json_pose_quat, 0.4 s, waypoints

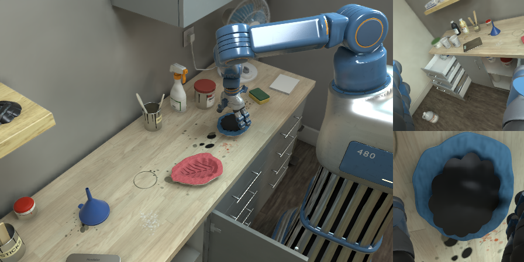R -10 -519 54, -1 9 -100, 37 93 8, 115, tips 0 -72 116, 15 70 117, -15 71 117. L 375 95 491, 51 -83 -23, -82 -39 -42, 115, tips 0 72 116, 15 -71 117, -15 -71 117. Camera 1006 -164 912, -67 -34 -66, -46 89 1
{"right": {"position": [-0.010, -0.519, 0.054], "rotation": [0.016, -0.185, -0.982, -0.043], "gripper": 0.115, "thumb": [0.000, -0.072, 0.116], "index": [0.015, 0.070, 0.117], "middle": [-0.015, 0.071, 0.117]}, "left": {"position": [0.375, 0.095, 0.491], "rotation": [0.176, 0.582, -0.524, 0.596], "gripper": 0.115, "thumb": [0.000, 0.072, 0.116], "index": [0.015, -0.071, 0.117], "middle": [-0.015, -0.071, 0.117]}}

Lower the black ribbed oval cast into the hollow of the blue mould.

{"right": {"position": [0.019, -0.505, 0.099], "rotation": [0.079, -0.190, -0.978, 0.027], "thumb": [0.000, -0.072, 0.115], "middle": [-0.015, 0.070, 0.117]}}
